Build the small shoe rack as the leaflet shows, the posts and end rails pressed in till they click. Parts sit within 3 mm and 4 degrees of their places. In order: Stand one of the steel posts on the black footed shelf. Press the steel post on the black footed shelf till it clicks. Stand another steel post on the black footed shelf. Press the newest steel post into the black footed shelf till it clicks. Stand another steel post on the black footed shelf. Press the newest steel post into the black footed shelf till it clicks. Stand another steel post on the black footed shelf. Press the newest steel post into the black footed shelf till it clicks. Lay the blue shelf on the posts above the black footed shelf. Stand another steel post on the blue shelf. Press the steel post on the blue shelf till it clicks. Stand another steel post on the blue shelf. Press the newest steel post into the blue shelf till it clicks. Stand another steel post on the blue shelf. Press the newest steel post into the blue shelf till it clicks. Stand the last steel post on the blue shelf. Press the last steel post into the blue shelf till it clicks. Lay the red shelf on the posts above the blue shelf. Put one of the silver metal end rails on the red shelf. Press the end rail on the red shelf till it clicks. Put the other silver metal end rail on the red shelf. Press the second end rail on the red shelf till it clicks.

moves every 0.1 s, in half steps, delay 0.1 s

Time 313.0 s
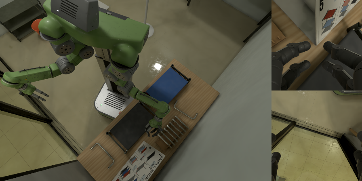C569 R328764343500600500592500460126t518426647i518574647m482574647r482426647e388729383 L537797275472576441407463497019t519518647i518482646m482482647r482517646e489753353

L544518492532478500500
L544518488533476498500
L545518484533476496500
L543518482531476496500
L541516479531476496500
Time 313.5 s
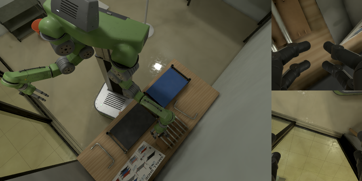C569 R328764343500600500592500460126t518426647i518574647m482574647r482426647e388729383 L548803272482590461411468467019t519518647i518482646m482482647r482517646e499751346

L541516477531476494500
L544516474529476492500
L542516473529476492500
L542516473530476490500
L542516473528476490500
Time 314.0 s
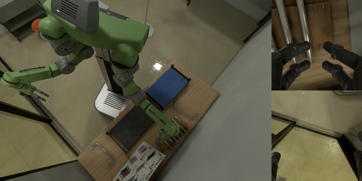C569 R328764343500600500592500460126t518426647i518574647m482574647r482426647e388729383 L560808266493599485420485442019t519518647i518482646m482482647r482517646e510747333

L536512477521480491500
L527506483517484492500
L513502492
L504500499503496496500
hold
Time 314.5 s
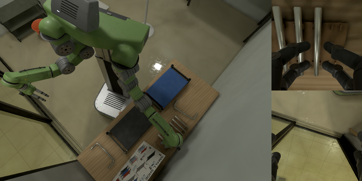C569 R328764343500600500592500460126t518426647i518574647m482574647r482426647e388729383 L567811261499600500428500430019t519518647i518482646m482482647r482517646e518742320

hold
hold
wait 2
L498498500
hold
hold
